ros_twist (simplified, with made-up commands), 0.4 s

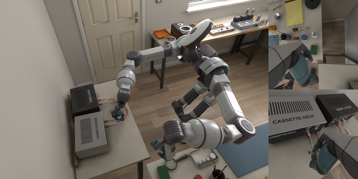R 823 163 118, -14 40 -91, 59 -70 -40, 0, tips 24 45 132, 27 69 135, 9 56 78. L 707 577 331, 34 -61 -71, 41 -59 70, 16, tips 24 -33 133, 25 -84 135, 8 -54 93. Base. Camera 944 1005 1277, -20 -68 -70, -95 32 -4

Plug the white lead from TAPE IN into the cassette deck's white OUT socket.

right_twist: {linear: {x: -0.024, y: -0.089, z: -0.003}, angular: {x: 0.26, y: 0.25, z: -0.63}}
right_gripper: {position: 0.000}
right_thumb: {thumb_x: 0.000, thumb_y: 0.000, thumb_z: 0.000}
right_index: {index_x: 0.000, index_y: 0.000, index_z: 0.000}
right_middle: {middle_x: 0.000, middle_y: 0.000, middle_z: 0.000}
left_twist: {linear: {x: 0.000, y: 0.000, z: 0.000}, angular: {x: 0.00, y: 0.00, z: 0.00}}
left_gripper: {position: 0.016}
left_thumb: {thumb_x: 0.000, thumb_y: 0.000, thumb_z: 0.000}
left_index: {index_x: 0.000, index_y: 0.000, index_z: 0.000}
left_middle: {middle_x: 0.000, middle_y: 0.000, middle_z: 0.000}
cmd_vel: {linear: {x: 0.000, y: 0.000}, angular: {z: 0.000}}
